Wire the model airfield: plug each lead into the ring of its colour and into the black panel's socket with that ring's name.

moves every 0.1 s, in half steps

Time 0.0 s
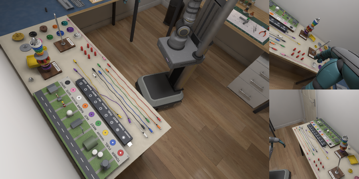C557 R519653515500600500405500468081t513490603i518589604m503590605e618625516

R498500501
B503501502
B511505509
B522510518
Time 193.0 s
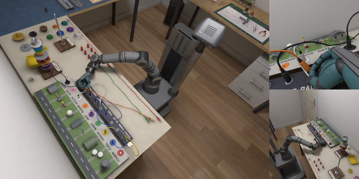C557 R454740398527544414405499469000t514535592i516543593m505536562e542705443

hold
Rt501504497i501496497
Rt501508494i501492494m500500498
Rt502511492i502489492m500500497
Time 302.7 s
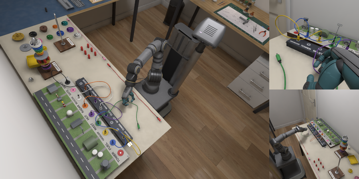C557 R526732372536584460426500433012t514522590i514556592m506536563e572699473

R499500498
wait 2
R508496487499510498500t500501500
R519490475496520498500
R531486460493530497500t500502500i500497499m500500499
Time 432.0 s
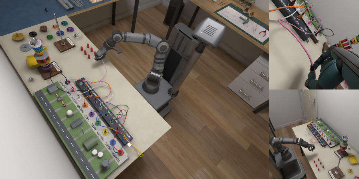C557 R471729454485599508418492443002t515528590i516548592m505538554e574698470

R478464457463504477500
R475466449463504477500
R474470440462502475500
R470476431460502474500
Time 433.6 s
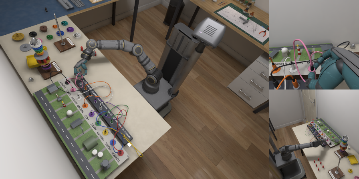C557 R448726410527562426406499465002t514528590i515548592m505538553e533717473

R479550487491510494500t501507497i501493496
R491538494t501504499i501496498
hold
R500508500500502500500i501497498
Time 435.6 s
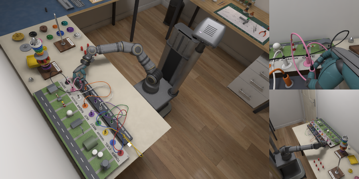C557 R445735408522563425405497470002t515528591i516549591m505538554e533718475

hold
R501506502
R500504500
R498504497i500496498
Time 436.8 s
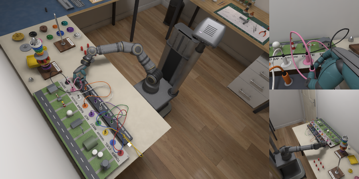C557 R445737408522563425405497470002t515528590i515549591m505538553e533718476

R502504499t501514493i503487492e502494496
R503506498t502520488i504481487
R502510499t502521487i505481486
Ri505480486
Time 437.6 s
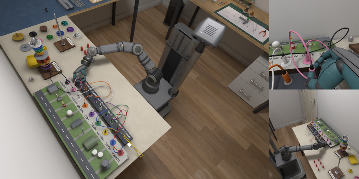C557 R445737408522562425405497470002t516528590i515548591m505538553e534717476

hold
hold
R505514497
hold
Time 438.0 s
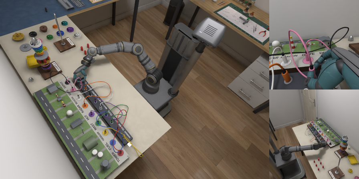C557 R445738408522562425405497470002t517529590i515549591m505538553e534717476

R503512498
R499510498
R498510497t500520487
R497510495
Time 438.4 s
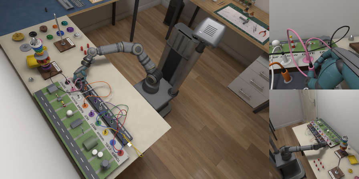C557 R445739408522562425405497470002t517529590i515549592m505538553e534717476

R498510494
R504510495
R506508498
R508508502
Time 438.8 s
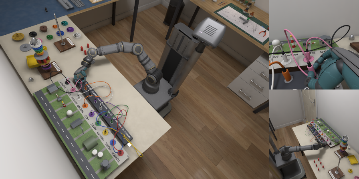C557 R445739408522562425405497470002t516529590i515549592m505538553e534717476

R504508502
R499510503
R498510501
R497508499
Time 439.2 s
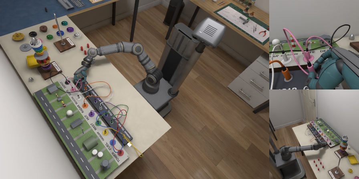C557 R446740408522562425405497469002t515529590i515549592m505538553e534717476

hold
hold
R500506500
hold
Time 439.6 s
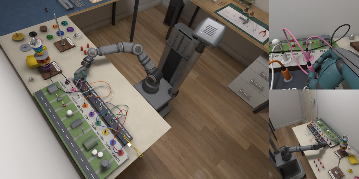C557 R446740408522562425405497470002t515529590i515549592m505538553e534718476

hold
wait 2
R500502500
R500500500t501515491i504484488
R500498500t500505498i501494497
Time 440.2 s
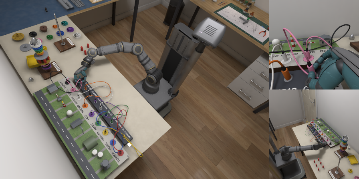C557 R446740408522562425405497470002t515529590i515549592m505538553e534717476

Rt500499500i500501500
Rt500498500
Rt500498500i500502500
Rt500497500i499503500
Rt500495500i499506500m500500501
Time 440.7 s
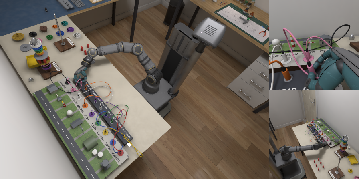C557 R446739408522563425405498470005t515527590i515551592m505538553e534717476

Rt500495500i499506499m500499505
Rm500500505
Rm500500505
Rm500500505
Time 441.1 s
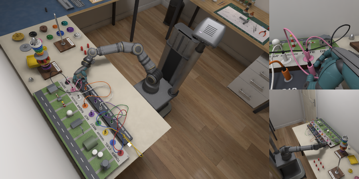C557 R446739408522563425405498470012t515522590i514557592m505537558e534717476

R499496498m500499504
R499492498
R499492498
hold
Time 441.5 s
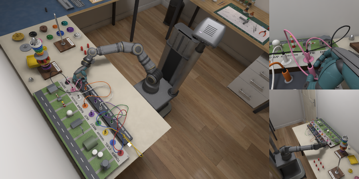C557 R446738408522563425405498470012t515522590i514557592m505536562e534717476

R500498500
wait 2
R501496497
R501494497t500502500i500498500
R501494497i501498499
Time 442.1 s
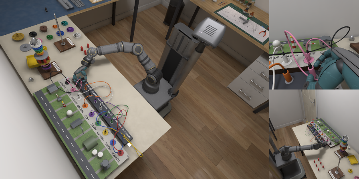C557 R446738408522563425405498470012t515522590i514557592m505536562e534717476

Ri500498500
Ri500498500
hold
Rt500503500i501495500
Rt500504500
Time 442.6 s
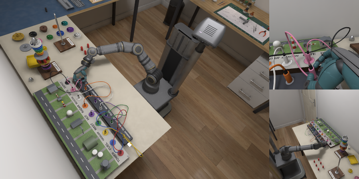C557 R446737408522563425405498470006t515525590i515552592m505536562e534717476

Ri501495500
Ri500495500
Rt500502500i500495500
Rt500499499i500499499
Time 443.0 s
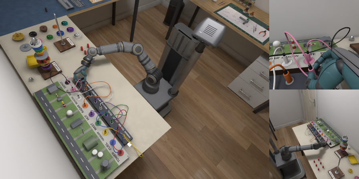C557 R446737408522562425405497470002t515527591i515548592m505536562e534717476

Rt500502499i501498498m500500499
Rt500505497i501495496m500500497
hold
Rt501506497i501493497m500500497
Rt501506498m500500497
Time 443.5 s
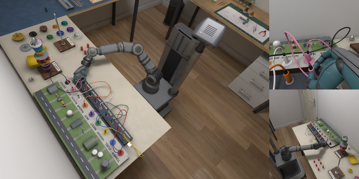C557 R446738408522562425405498470002t514528590i515548591m505536559e534717476

hold
Rm500500497
Rt501504498i501495498
Rt501502499i501497499m500500498
Rm500501499
hold
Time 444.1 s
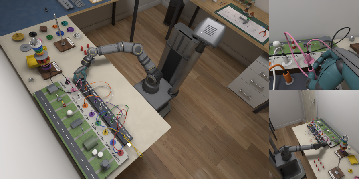C557 R446737408522563425405497470002t515527590i516548592m505537555e534717476

Rt500503499i500496498m500500501
Rt501507497i501493496
R502502503t501510496i502491495m500500499
R501506504
R496508505t501510495i501489494
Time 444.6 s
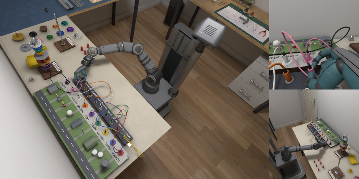C557 R446738408522562425405497470001t515528590i519548592m505537554e534717476

R494510502m500501499
R492512498t501511495i499488493
R498512497t501513493i502486491
R502512496t501515492i502485490
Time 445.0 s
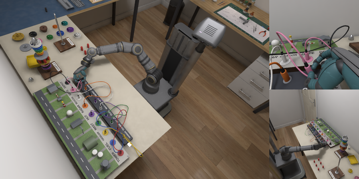C557 R445739408522562425405497470002t516528590i517547592m505538553e533718476

R506512498t502517490i502484488
R507512503t502519489i503482487
R502506503t502516490i503486490m500500499
R498504504
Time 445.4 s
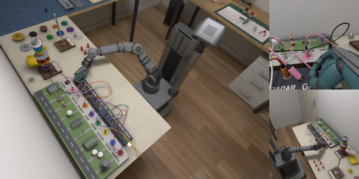C557 R446741409522562425405497470000t515533589i517542589m505538553e534718477

R496504501t499501502i499500502m500499509
Rt499503502
Rt500502501i500501501m500499508
Rt501508495i502492495m500500502
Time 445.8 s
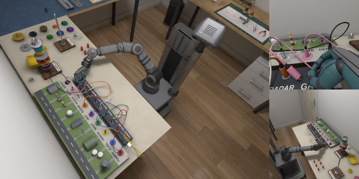C557 R445741409522563425405498469000t515535590i516543591m506536562e534718477

Rt502514490i503485490m500500498
R502494499508500502500t502510493i503490493m500500498
R503488498519500507500t500500498i500501498m499500500
R505480497528502510500t500490500i499512500m500500502
R508478494533502509500t500487502i498514501m500500502
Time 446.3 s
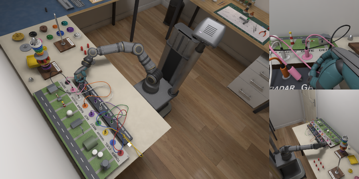C557 R446740409520569431405497470000t514532589i516545590m505536561e535715474

R511478495534502508500t500489502
R513480494534502508500t500495501i499506501m500500501
R513480494533502509500t500498499
R514480493533500509500i500501500
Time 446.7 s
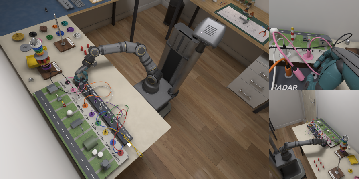C557 R448737408515583446404499471012t514522591i514557592m505536562e538710468

R514482493533500509500
R514486493534502511500
R514490493534502511500
R513496494534502508500
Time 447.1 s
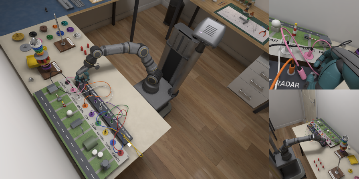C557 R450734408510593464404499471012t514522590i514557592m505536562e542706462

R511498495534500508500
R507498496533500509500
R503498498524500508500
hold
